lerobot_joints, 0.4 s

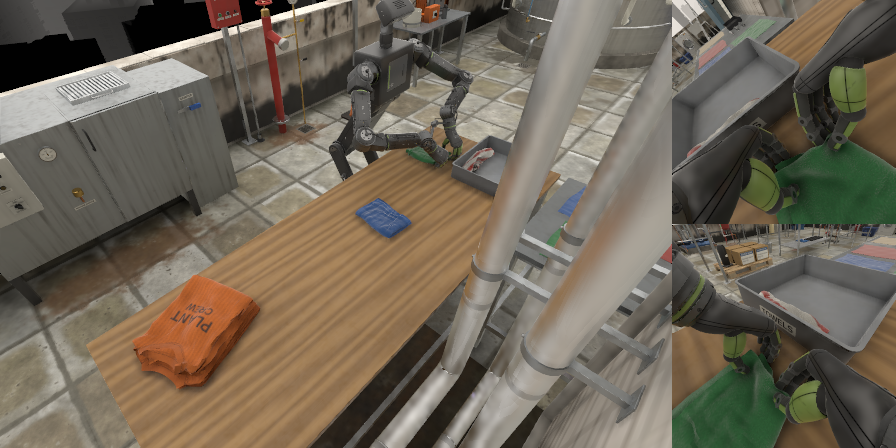R joints 45 42 -71 101 67 -47 41, 413 -47 35, -39 43 -81, 89 41 -22, 2, tips 17 42 123, 22 59 125, 4 58 125, -12 53 122, -27 55 109. L joints 59 30 -90 106 35 -68 76, 427 32 21, -18 -7 -98, -97 19 17, 37, tips 15 -21 124, 21 -73 125, 4 -74 125, -13 -73 122, -27 -75 109. Torso joints 463. Base. Camera 1134 -1568 1113, -51 53 -68, 74 67 -4
{"right_j1.pos": 45.2, "right_j2.pos": 41.6, "right_j3.pos": -70.9, "right_j4.pos": 101.4, "right_j5.pos": 67.4, "right_j6.pos": -46.7, "right_j7.pos": 41.0, "right_grip.pos": 2, "right_thumb_x.pos": 17.3, "right_thumb_y.pos": 42.0, "right_thumb_z.pos": 122.9, "right_index_x.pos": 21.6, "right_index_y.pos": 59.4, "right_index_z.pos": 125.5, "right_middle_x.pos": 3.5, "right_middle_y.pos": 58.2, "right_middle_z.pos": 125.3, "right_ring_x.pos": -12.2, "right_ring_y.pos": 53.2, "right_ring_z.pos": 121.7, "right_little_x.pos": -27.5, "right_little_y.pos": 55.1, "right_little_z.pos": 109.0, "left_j1.pos": 59.5, "left_j2.pos": 30.1, "left_j3.pos": -90.4, "left_j4.pos": 106.0, "left_j5.pos": 35.0, "left_j6.pos": -68.1, "left_j7.pos": 75.9, "left_grip.pos": 39, "left_thumb_x.pos": 15.3, "left_thumb_y.pos": -21.1, "left_thumb_z.pos": 124.0, "left_index_x.pos": 20.9, "left_index_y.pos": -72.7, "left_index_z.pos": 125.1, "left_middle_x.pos": 4.2, "left_middle_y.pos": -73.6, "left_middle_z.pos": 125.2, "left_ring_x.pos": -12.5, "left_ring_y.pos": -72.8, "left_ring_z.pos": 122.0, "left_little_x.pos": -27.1, "left_little_y.pos": -75.0, "left_little_z.pos": 109.3, "t1.pos": 463.3, "forward.pos": 0.0, "left.pos": 0.0, "turn_left.pos": 0.0}

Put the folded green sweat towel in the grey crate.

{"right_j1.pos": 45.2, "right_j2.pos": 41.5, "right_j3.pos": -70.9, "right_j4.pos": 101.3, "right_j5.pos": 67.5, "right_j6.pos": -46.7, "right_j7.pos": 41.0, "right_grip.pos": 0, "right_thumb_x.pos": 16.5, "right_thumb_y.pos": 50.4, "right_thumb_z.pos": 119.4, "right_index_x.pos": 20.1, "right_index_y.pos": 51.1, "right_index_z.pos": 122.2, "right_middle_x.pos": 4.3, "right_middle_y.pos": 54.8, "right_middle_z.pos": 123.3, "right_ring_x.pos": -12.2, "right_ring_y.pos": 53.8, "right_ring_z.pos": 121.7, "right_little_x.pos": -27.0, "right_little_y.pos": 55.8, "right_little_z.pos": 109.0, "left_j1.pos": 59.7, "left_j2.pos": 30.0, "left_j3.pos": -90.1, "left_j4.pos": 105.7, "left_j5.pos": 37.4, "left_j6.pos": -68.4, "left_j7.pos": 75.0, "left_grip.pos": 3, "left_thumb_x.pos": 17.6, "left_thumb_y.pos": -48.1, "left_thumb_z.pos": 116.3, "left_index_x.pos": 20.9, "left_index_y.pos": -57.6, "left_index_z.pos": 122.1, "left_middle_x.pos": 4.2, "left_middle_y.pos": -64.8, "left_middle_z.pos": 123.1, "left_ring_x.pos": -12.5, "left_ring_y.pos": -67.5, "left_ring_z.pos": 122.0, "left_little_x.pos": -27.1, "left_little_y.pos": -69.4, "left_little_z.pos": 109.3, "t1.pos": 463.3, "forward.pos": 0.0, "left.pos": 0.0, "turn_left.pos": 0.0}
